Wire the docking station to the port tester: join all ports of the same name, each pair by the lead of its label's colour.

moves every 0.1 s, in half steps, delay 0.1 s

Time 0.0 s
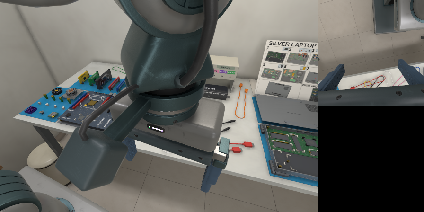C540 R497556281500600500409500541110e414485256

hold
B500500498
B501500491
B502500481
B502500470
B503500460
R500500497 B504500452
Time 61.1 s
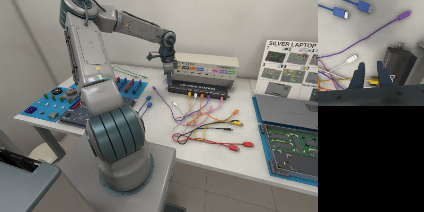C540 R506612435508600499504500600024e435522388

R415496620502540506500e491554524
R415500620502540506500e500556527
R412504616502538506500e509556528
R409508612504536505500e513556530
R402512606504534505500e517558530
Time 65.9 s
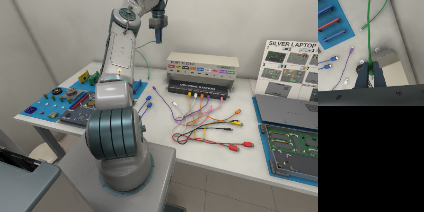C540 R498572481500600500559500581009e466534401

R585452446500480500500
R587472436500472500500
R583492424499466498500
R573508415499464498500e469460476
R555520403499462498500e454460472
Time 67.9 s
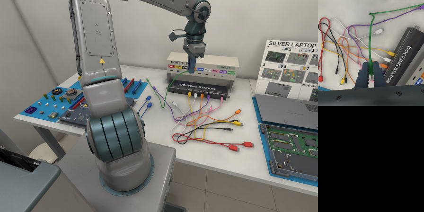C540 R530583409500600500480500598009e453499375

R521514472502496499500
R544530442502488499500
R565546413500478500500
R574554402500470500500e570490497
R578558394499464498500e583494497
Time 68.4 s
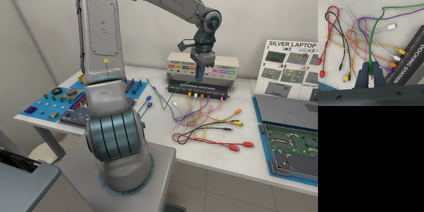C540 R539590396500600500470500595009e460497374

R579558393499458498500e592496493
R581558391499454498500e602498488
R579560393499452498500e608504486
R581564398500450500500e613514487
R580566420500448500500e611526491
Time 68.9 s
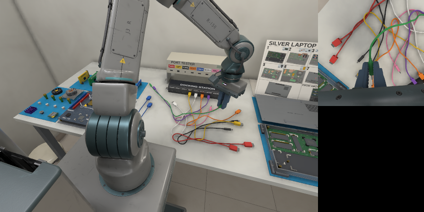C540 R559605370500600500436500577009e484496372

R558560494499450498500
R529550575499452498500
R501536630499456498500
R489526644502458499500e483538548
R486522644503464500500
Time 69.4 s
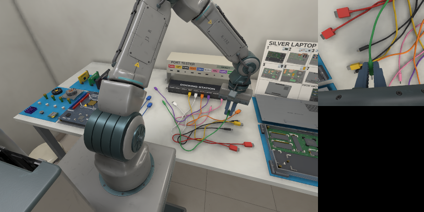C540 R569618380500600499411500545009e500505375

R487524642503472500500
R497536635500484500500
R506546618e506572551
R511554584e511568542
R510550553e514554529
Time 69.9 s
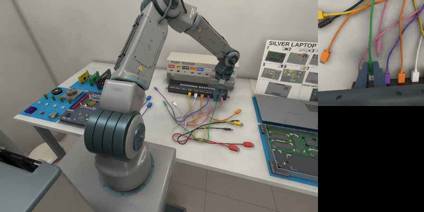C540 R568627413500600499404500529009e497519388

R508530524
hold
hold
R500500497
hold
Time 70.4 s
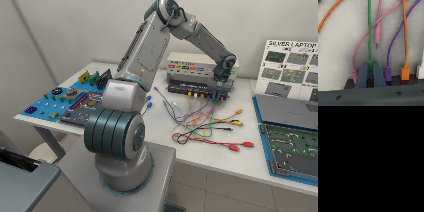C540 R569632417500600500404500529009e499526392

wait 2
R501500502
R501502504
R502502506
R503500510
R504500512
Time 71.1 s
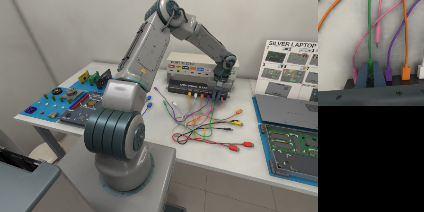C540 R569633418500600500404500529009e500527392

R504500512
R503500510
R504498512
R504498512
R505498514
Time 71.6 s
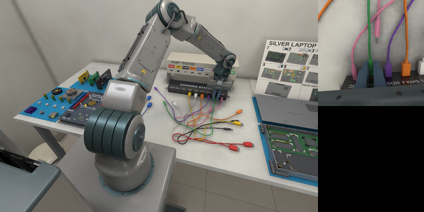C540 R570633420500600500404500529009e500528393

R506498515
R506498518
R506498518
R506498518
hold
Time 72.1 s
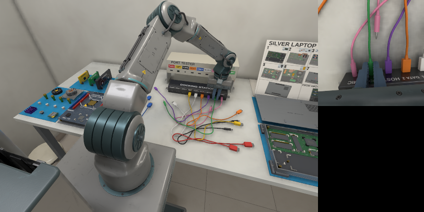C540 R570633422499600499404500529009e501530393

hold
R503500508
R500500497
R499500496
hold
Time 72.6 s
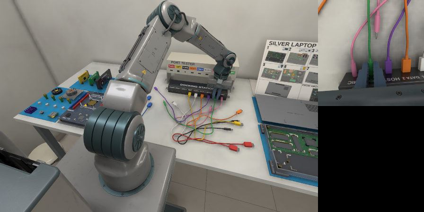C540 R570633422500600499404500529009e501529393

hold
R499498498500500500510
R500498500500500500507
hold
R501496502
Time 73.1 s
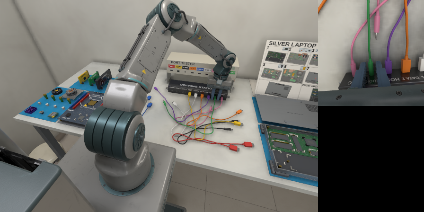C540 R570632422500600500404500529017e501529393

R500484500
R498470497501500502508
R488458481504502499500
R478456461508504497500e471442475
R463468435514508495500e464424462
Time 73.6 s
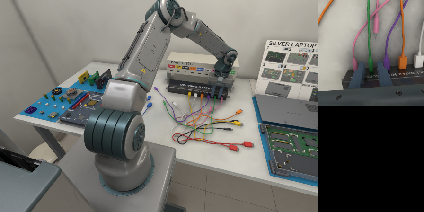C540 R570627421500600501405500530024e499524391

R454486419518512494500e471418449
R460508427515510494500e489436456
R471522449508506497500e500468473
R485520476e506492491
Re503500498
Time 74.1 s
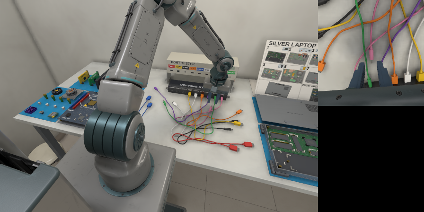C540 R561625405505599513407500536024e494509381

hold
R500500500
hold
R501508502500502500496
R499524506502506499500
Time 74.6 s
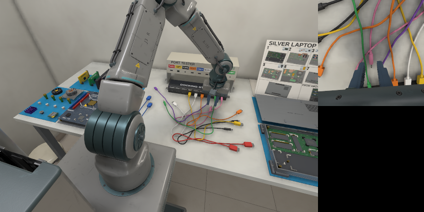C540 R560627404505599513407500537024e495508381

R499536508502508499500
R499540506
R500532503
R500522500
R499514498
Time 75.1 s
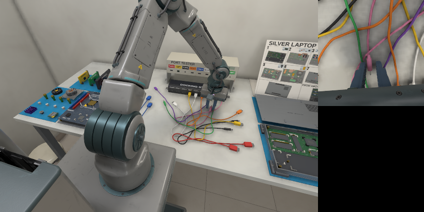C540 R560634405506599513408500540020e497512383

R499514498500500503480
hold
hold
hold
R497512500
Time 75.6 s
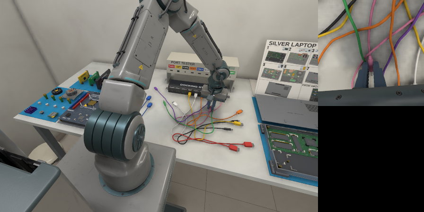C540 R560634405506599513409500540009e498513383

Re499508508
hold
hold
hold
R499482506
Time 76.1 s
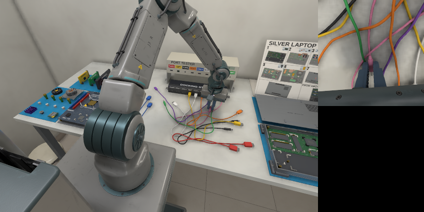C540 R560634405506599513409500540009e497513384

R502450516500498500500
R511418542500494500500
R517406565500490500500
R526408588500488500500e480502507
R528416597500488500500e492516516
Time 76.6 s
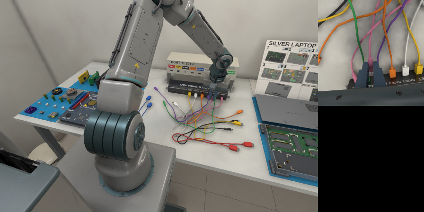C540 R562621413505599513407500537009e493510383

R529432601500490500500e506530521
R526450598503492500500e517536522
R522488576503494500500
R515518546
R507524522
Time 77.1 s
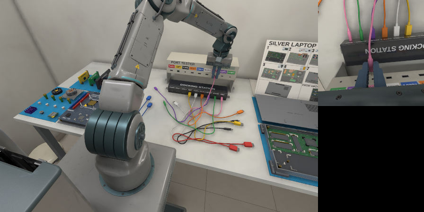C540 R569606436504599514404500529009e494517388

R502510509
hold
hold
hold
R501500502
R502500503
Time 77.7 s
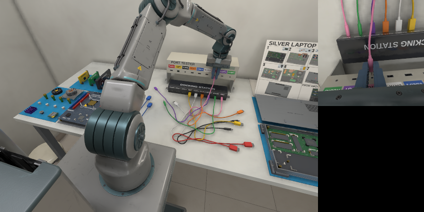C540 R569609439504599514404500529009e496520389

R503500508
R504500509
R503500510
R503500510
R503500510
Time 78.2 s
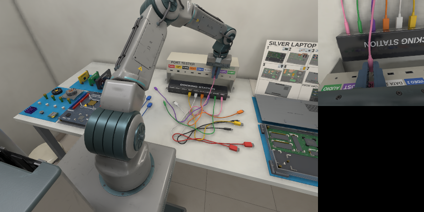C540 R570609440504599514404500529009e497521390

R504500512
R506500518
R507500522
R508498524
R505496516
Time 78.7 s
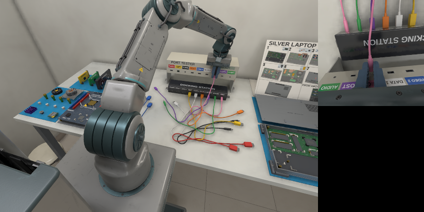C540 R571610442503599513404499529009e498524391

R506496518
R507496522
R508498524
hold
hold
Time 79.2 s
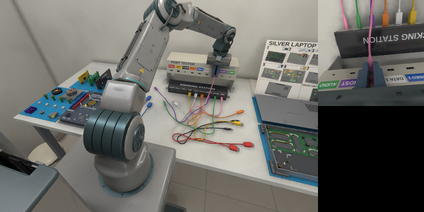C540 R571610444503599512404499529009e499526392

hold
R504498505
R500498497
R499498496
hold
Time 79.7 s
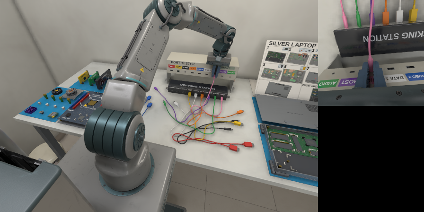C540 R571610444504599513404500529009e499524391

hold
R499496498500500500510
R500496500500500500507
R500496500
R500496500
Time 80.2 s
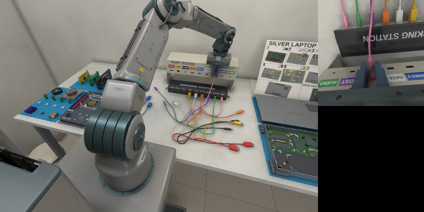C540 R571609444504599514404500529016e498524391

R499486498
R493474490500498500511
R467468473502496499500
R433472458502492499500e440434473
R401494462504484499500e425432471
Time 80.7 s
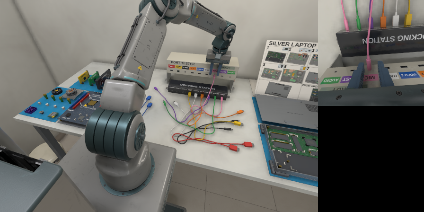C540 R567604440504599515404500527027e496519389

R383520478506478498500
R378538494507472500500
R378542504509468498500
R380542503510466500500e462470476
R377542500510464500500
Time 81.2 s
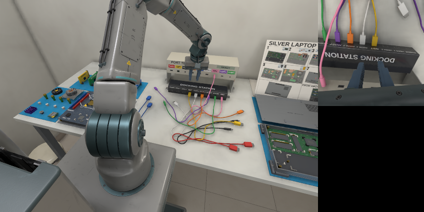C540 R538611437501597522400500505027e480505382

R374542495511464502500
R372540496511464502500
R373536511510466503500
R377530533510468503500e479502506
R394522562507472502500
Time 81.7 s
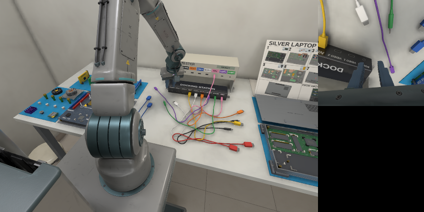C540 R506621439492595530403500475027e475499376

R416514581505476504500
R444518575504484502500
R469524551504492502500
R485518524
R496506508
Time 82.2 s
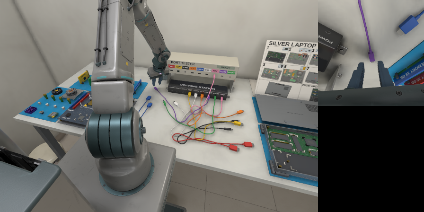C540 R490626454486593533408500460027e470505383

R500500500500500500500
hold
hold
R500516500500494500500
R498530501500488500500
R498538501500488500500
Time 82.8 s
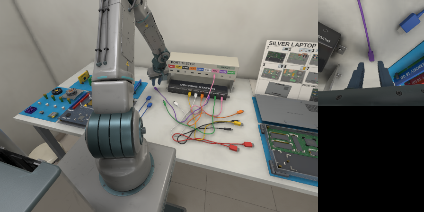C540 R489627454485593532409500459027e470507384

R498534501
R499526498
R502518499
hold
hold
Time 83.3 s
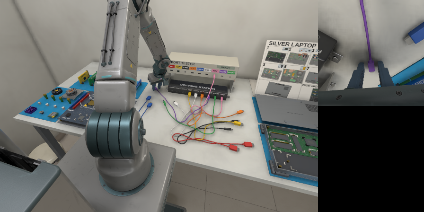C540 R489635455484593532411500454027e474511388

hold
R500504500500500500473
hold
hold
hold
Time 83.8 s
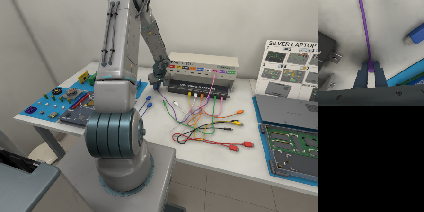C540 R489635455484593532411500454012e474511388

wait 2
R501466502500504500500e479482486
R501426502500508500500
R500384500500512500500
R506370491500516500500
R523374470500522500500
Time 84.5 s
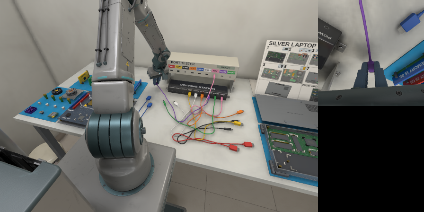C540 R489622455485593533409500459012e469504382

R542396443500524500500e484436422
R573438420500526500500
R599476415498528501500
R623498434498530501500
R638500461500532500500e542508509
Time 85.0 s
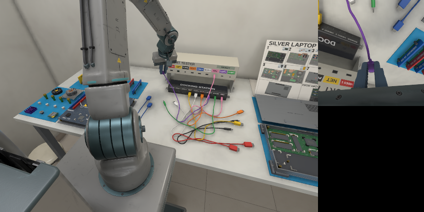C540 R503601440492593535402500479012e468490365

R645502483499532498500
R645502493499532498500
R648500496500530500500
R649500498502528499500
R647500499502526499500e561546541
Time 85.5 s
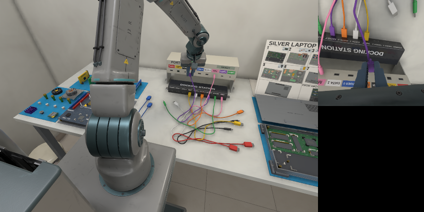C540 R538601435502593535400500506012e480495370

R644504499500526500500e564554542
R637512502500522500500e569560538
R625524506502518499500e573562533
R586536510502512499500
R545544513
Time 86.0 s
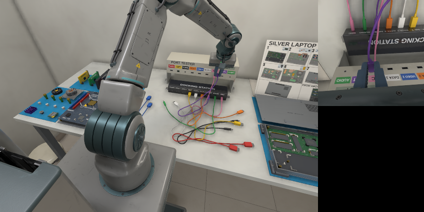C540 R574603435509594534403500526012e498509380

R514532512
hold
hold
hold
hold
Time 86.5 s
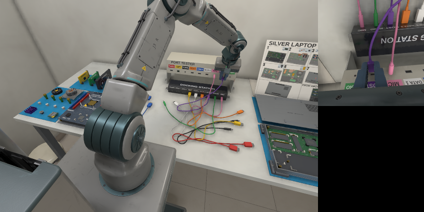C540 R580609437510593534404500529012e503515383

hold
R500498503
R499498506
R500500510
R502500509
R503500510
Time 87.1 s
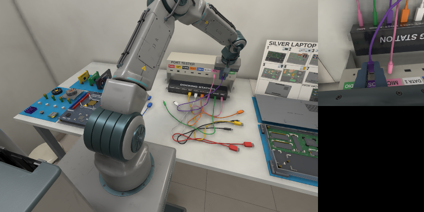C540 R580609438510593534404500528012e503515383

R503498510
R504498512
R505500514
R505500516
R506500518
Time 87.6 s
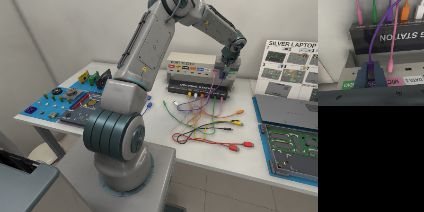C540 R580609439510594533404500528012e503517384

R507500522503502498500
R508500524
hold
hold
R502500509
